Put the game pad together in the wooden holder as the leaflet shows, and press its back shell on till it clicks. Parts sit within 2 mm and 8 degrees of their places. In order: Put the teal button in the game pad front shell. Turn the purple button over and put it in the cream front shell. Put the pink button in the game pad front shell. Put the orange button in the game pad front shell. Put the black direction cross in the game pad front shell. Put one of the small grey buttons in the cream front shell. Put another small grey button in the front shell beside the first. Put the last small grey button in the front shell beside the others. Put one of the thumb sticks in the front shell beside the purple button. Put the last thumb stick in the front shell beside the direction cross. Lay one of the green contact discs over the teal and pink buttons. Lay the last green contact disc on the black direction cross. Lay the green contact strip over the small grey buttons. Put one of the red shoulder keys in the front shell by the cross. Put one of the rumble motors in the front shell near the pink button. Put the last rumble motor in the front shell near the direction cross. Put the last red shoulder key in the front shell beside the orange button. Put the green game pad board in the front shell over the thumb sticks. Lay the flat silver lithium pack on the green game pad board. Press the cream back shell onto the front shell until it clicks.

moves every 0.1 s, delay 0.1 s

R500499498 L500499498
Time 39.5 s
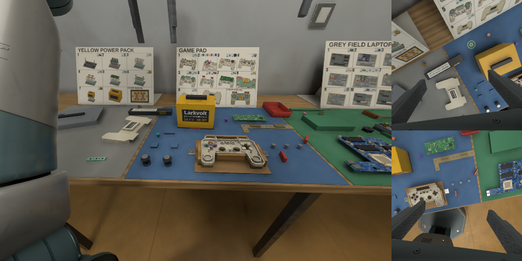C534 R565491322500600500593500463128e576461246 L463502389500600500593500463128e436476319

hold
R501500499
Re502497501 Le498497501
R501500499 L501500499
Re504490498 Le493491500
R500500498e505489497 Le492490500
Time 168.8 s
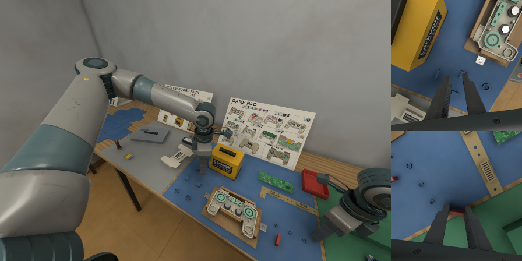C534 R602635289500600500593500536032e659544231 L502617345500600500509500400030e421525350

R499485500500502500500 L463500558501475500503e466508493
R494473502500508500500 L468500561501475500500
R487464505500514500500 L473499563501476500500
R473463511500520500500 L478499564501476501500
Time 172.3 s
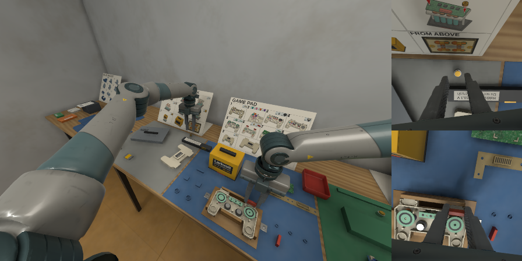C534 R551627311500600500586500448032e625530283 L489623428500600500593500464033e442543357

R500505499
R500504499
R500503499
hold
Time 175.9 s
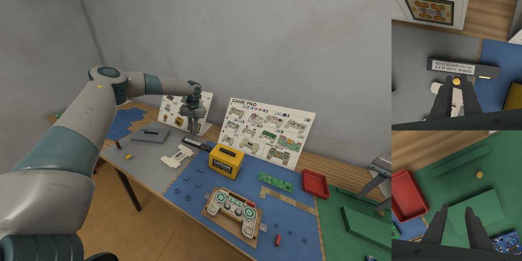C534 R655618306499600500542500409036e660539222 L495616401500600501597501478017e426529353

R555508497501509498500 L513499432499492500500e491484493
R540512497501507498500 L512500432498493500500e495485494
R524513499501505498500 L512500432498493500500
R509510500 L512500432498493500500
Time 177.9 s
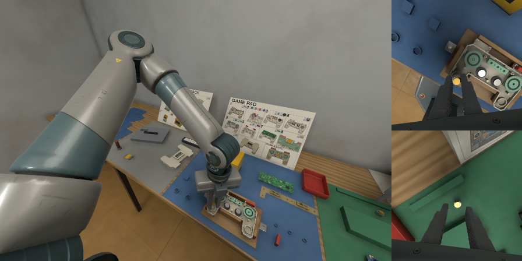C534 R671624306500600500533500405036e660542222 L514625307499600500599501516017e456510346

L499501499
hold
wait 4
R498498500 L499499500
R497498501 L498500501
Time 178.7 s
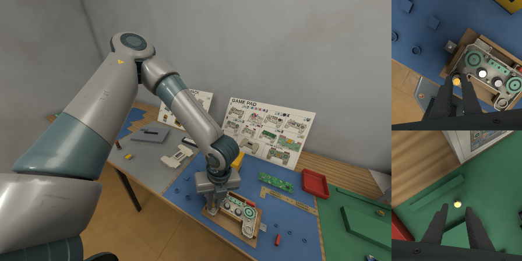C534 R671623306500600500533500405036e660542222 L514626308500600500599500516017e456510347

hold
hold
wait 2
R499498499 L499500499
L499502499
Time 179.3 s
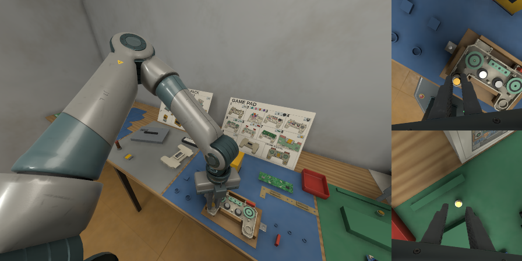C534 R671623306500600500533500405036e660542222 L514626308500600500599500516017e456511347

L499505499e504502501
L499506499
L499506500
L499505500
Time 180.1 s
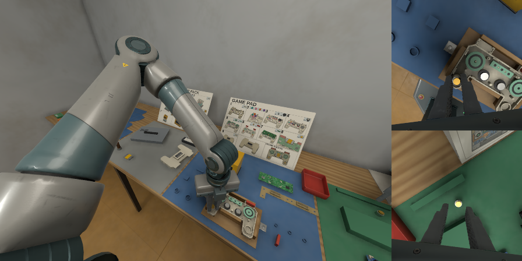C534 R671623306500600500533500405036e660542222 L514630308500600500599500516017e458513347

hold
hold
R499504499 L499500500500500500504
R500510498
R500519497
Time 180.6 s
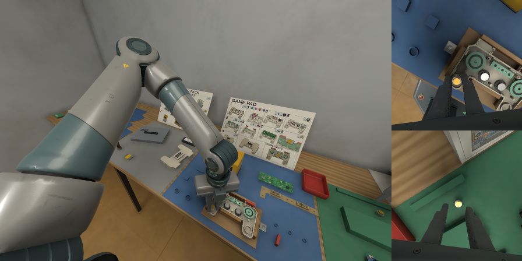C534 R671625306500600500533500405036e660543222 L514630308500600500599500516021e458513348

R501526497 L499499499
R500526497e500507505
R499521498 L499498499
R498513499 L499492499
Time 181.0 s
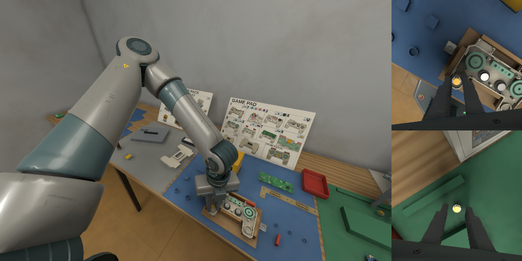C534 R671633305500600500533500405036e660545223 L514630308499600500599501516021e458513347

R498506500 L496485501500500499513
R499502500 L486479510
R499499500500500500480 L474476520500500500519
L463479529
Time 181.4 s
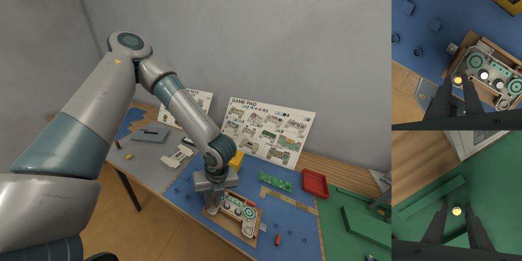C534 R671635306500600500533500405017e660546224 L511624311500600500599500516021e449509347

L459484532e437497497
L465492527e450500497
L475496519
L486499509
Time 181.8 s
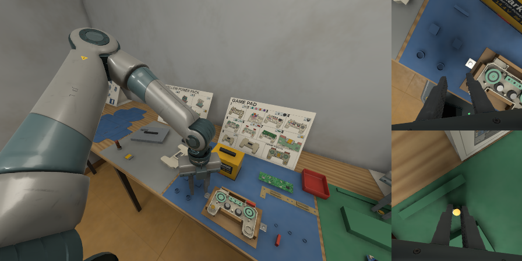C534 R671635306500600500533500405017e661546223 L500620320500600500599500516040e431509345

L494499504
hold
R499497499
R499491499
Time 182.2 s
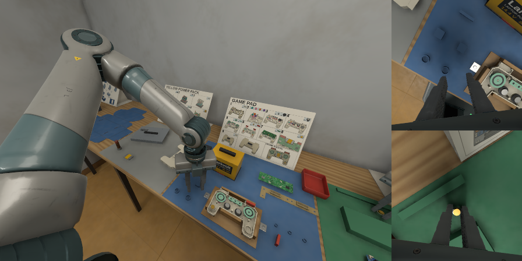C534 R671635305500600500533500405017e661546224 L498620321500600500599500516040e429509345

R498483499
R494468499
R486456498
R471453496
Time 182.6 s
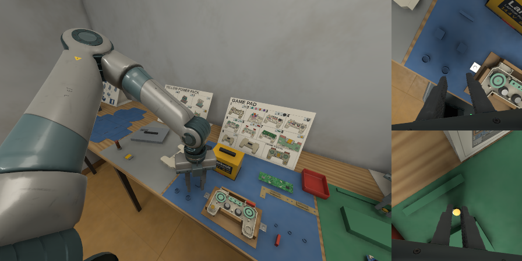C534 R670627305500600500533500405017e660543222 L498620321500600500599500516040e429509345

R455457495
R442470493e498486495
R434482492e498489500
R430493491e498491503
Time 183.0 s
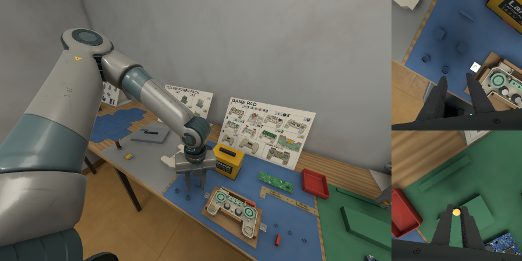C534 R653615304501600501533500405017e660538219 L498620321500600500599500516040e429509345

R428497491e497491509
R428499491e496490514
R427499492
R427500491
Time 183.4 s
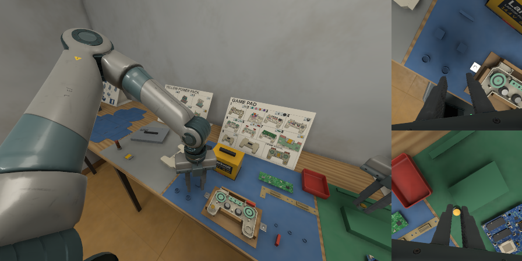C534 R630615301501600500533500405017e659535222 L498620321500600500599500516040e430509345

R427500491
R427500491e490487533
R427500492e487485539
R427500491e484483543
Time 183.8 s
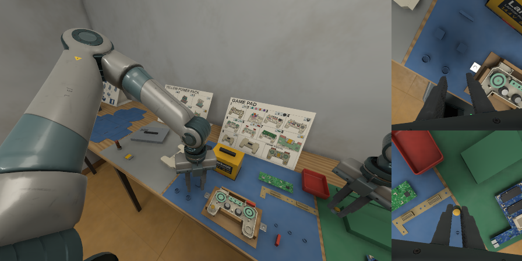C534 R603615298501600500533500405017e656531232 L498620321500600500599500516040e430509345

R427500491e481485547
R427500491e476484551
R427500491e471484555
R427500491e466484558 L499499499
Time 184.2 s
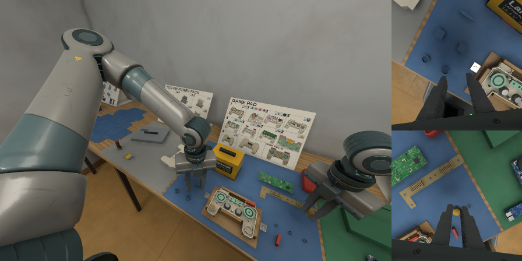C534 R583615295501600500533500405017e648524248 L498620321500600500599500516040e430509345

R427500491e462485559
R427501491e455487561
R428504492e450489561
R433511492
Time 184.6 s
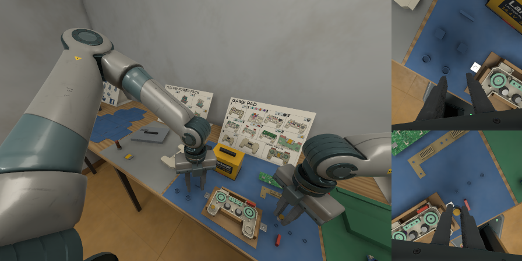C534 R559615293501600500533500405017e634519268 L498620321500600500599500516040e430509345

R440519493
R457524494
R475525496
R490519497
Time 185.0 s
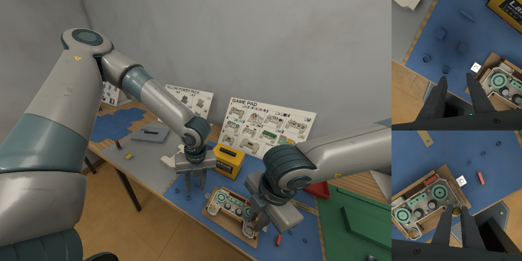C534 R543622291501600500533500405017e620522284 L498620321500600500599500516040e430509345

R497512498
hold
hold
hold
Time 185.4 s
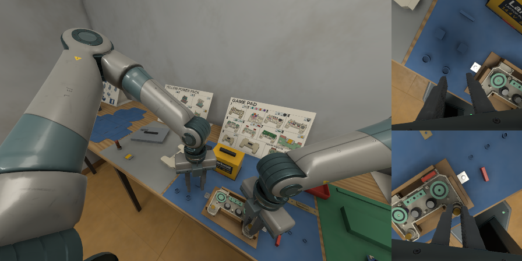C534 R542626291500600500533500405017e619524286 L498620321500600500599500516040e430509345

hold
hold
R501500499 L501499499
hold
R501500498 L501499499
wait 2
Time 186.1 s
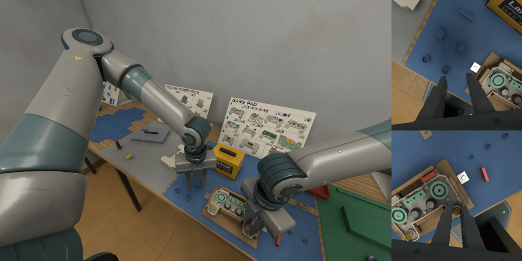C534 R542626291500600500533500405017e620524286 L498620321500600500599500516040e430508345

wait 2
R500501500
R499504500e499501502
R499506500
R499506499
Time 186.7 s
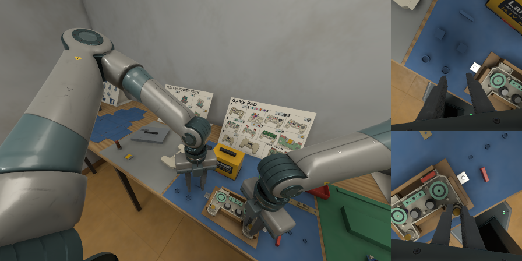C534 R542627291500600500533500405017e619525286 L498620321500600500599500516040e430509345

R500505499
R500505499
R500504499
R500504499
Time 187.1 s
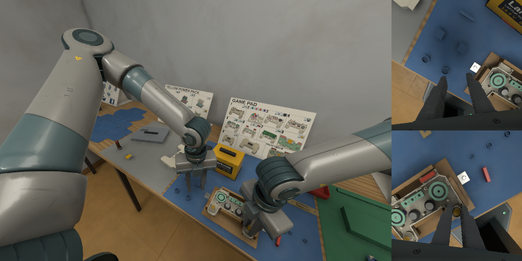C534 R542629291500600500533500405017e619526287 L498620321500600500599500516040e430509345

hold
hold
hold
hold
R500499499500501500504
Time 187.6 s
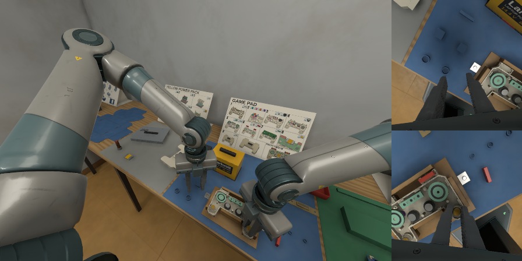C534 R542630291500600500533500405017e619527287 L498620321500600500599500516040e430509345

hold
hold
hold
hold
hold
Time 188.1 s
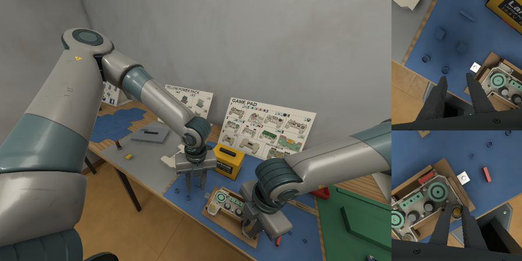C534 R542630291500600500532500405021e619527287 L498620321500600500599500516040e430509345

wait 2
R500496499
R500489499
R506481505500504500503
R516476515500510500500
R529478528500517500513e526487472 L502499498500502500500
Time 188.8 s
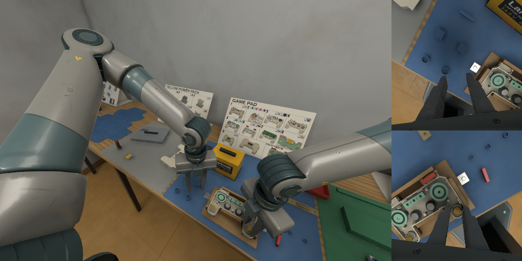C534 R545624294500600500526500403037e621524284 L498620321500600500599500516040e430509345

R540484539500521500500 L506498496500506500500
R547491545500524500513 L514498491500514500500
R550496548500525500500 L524498486500524500500
R551498549501525500509e520508481 L533499481500534500500
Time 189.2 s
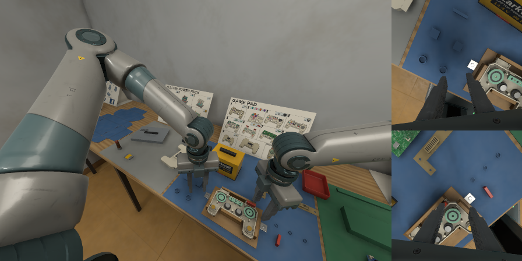C534 R558621307499600499502499400050e631523274 L502620319500600500600500502040e435509346

R551499549501525499500 L539499478500541500500
R550499549501525499500 L541500476500544500504
R550499549501525499500 L542499475500545499500e551506501
R548501548501524499500 L543500475500546499500e551507499
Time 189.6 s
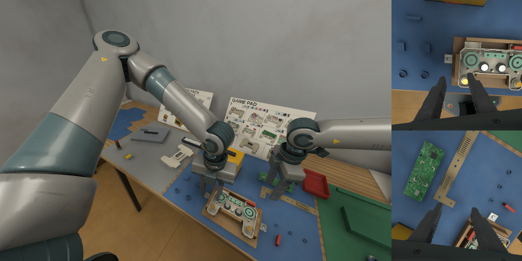C534 R577621326499600499470499405059e635526270 L517620311499600500586501449044e451510347

R546504545501522499500 L543500475500546499500e550508497
R537507537501519499500 L543500475500546500503
R526510526501514499500 L542500475499546500500
R513509514501509499500 L543499476499546500500
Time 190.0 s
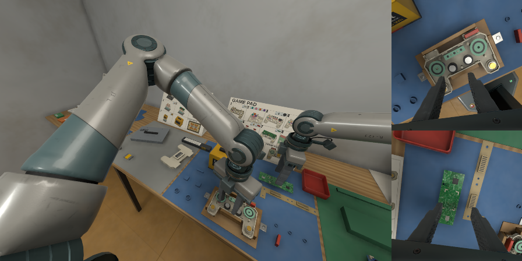C534 R589623337499600499451499413059e636529271 L530620304499600500553501415047e468512345

R505506506 L542500475499545499500
L542500476500545499500e544514491
R499500500 L542500475500546499500
L543500475500546499500
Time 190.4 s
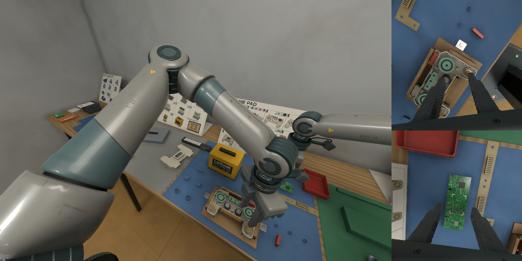C534 R590625339500600500448500415059e636531272 L545620296499600500502500400047e484518342

L543501475500546499500
L541502477500544499500
L538504478500542499500e537518485
L531505482500535499500
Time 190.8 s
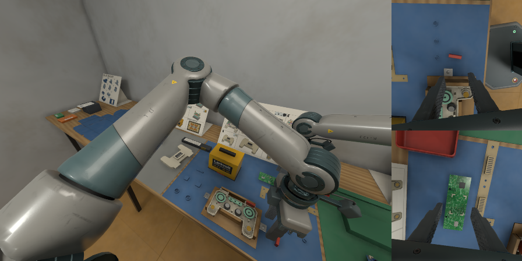C534 R590625339500600500448500414059e636531272 L559621288499600500452499412047e497524338

L522507487500526499500
L512506492500516499500
hold
hold
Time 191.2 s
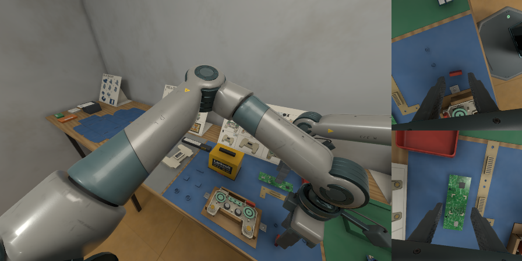C534 R590625339500600500448500414059e635531272 L565623284499600500432499427047e503527335

L499500500
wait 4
R498498500 L498499499
hold
L498499500
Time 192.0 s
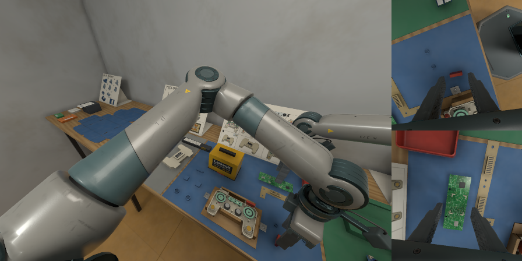C534 R590625339500600500448500414059e635531272 L565623284500600500432500427047e503528335

L498499500
hold
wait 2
L500504500
L501510500500498500500
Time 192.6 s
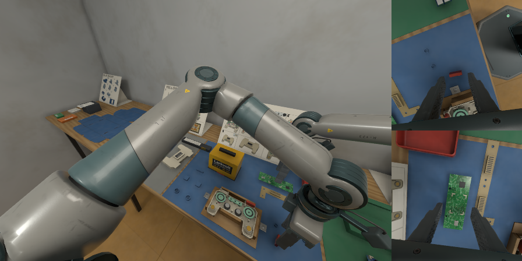C534 R590625339500600500448500414059e635531272 L565623285500600500432500427047e503528335

L502520500500496500500
L502526500500495500500
L500526499
L500522499
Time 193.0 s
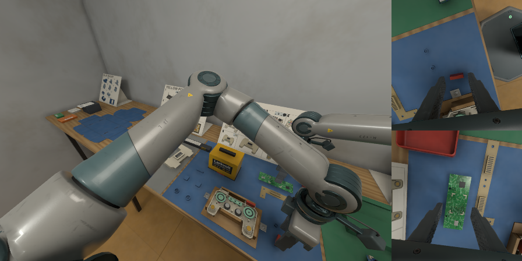C534 R590625339500600500448500414059e635531272 L566630285499600500435499424047e505533335

L499513499
L499507500501499500482
L499502500
hold
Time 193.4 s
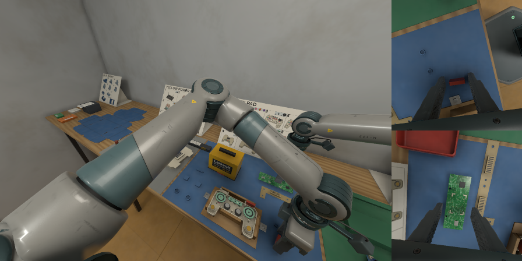C534 R590625339500600500448500414059e635531272 L566635285499600500436500423032e507535335

L499500500500500499500
L499498499
L499493499
L498486500500498500500
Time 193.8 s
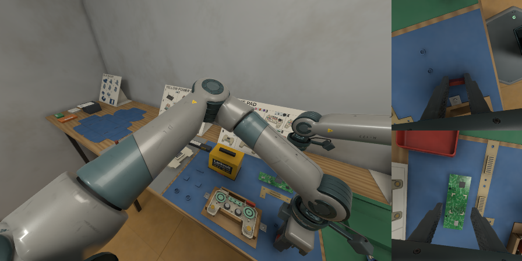C534 R590625339500600500448500414059e635531272 L566635285500600500436500423031e506535336

L496475503500489500500e492481500
L492468507500478500500
L484465516500468500500
L476468524500462500500
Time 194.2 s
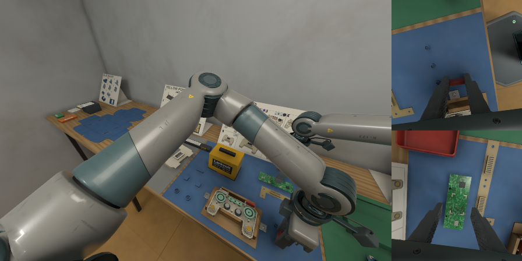C534 R590625339500600500448500414059e635531272 L564627286500600500448500414031e502527336

L469476532500459500500
L465484537500458500500e456480516
L463492539500457501500e455484516
R499499499 L462496539500458500500e454487515
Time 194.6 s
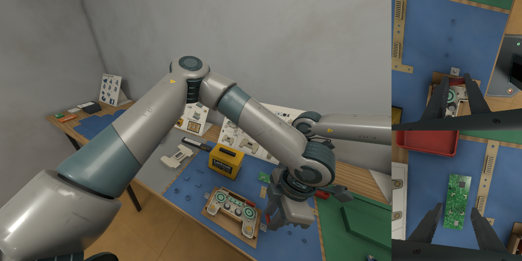C534 R590625339500600500448500414059e636531272 L553619299500600500499500400031e487519341

L462499539500458500500e454491515
L462499539500458500500e453492513
L462500540500457500500e453494512
L462502539500458501500e455496510
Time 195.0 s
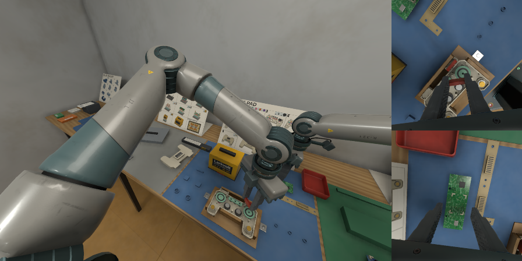C534 R590624339500600500448500414059e636531272 L541619312501600500547500412031e471516346

L464505538500460501500e459498509
L468509533500463501500
L477512524500471500500
L486515514500481500500
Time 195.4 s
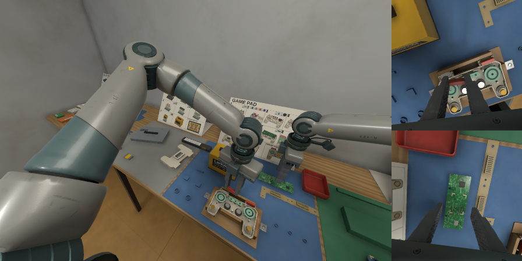C534 R590624339500600500448500414059e636531272 L531621323500600500578500438031e459516348

L493513506501490500500
L497509501
hold
hold
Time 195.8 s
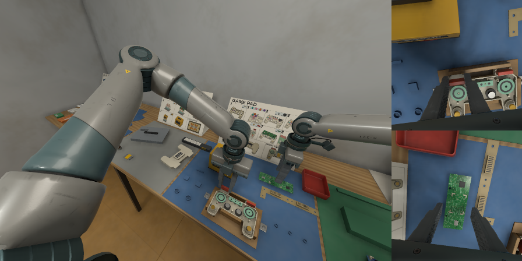C534 R590625339500600500448500414059e636531272 L529626325500600500586500448031e458517349

hold
hold
L500501500
L500503499
L500506499
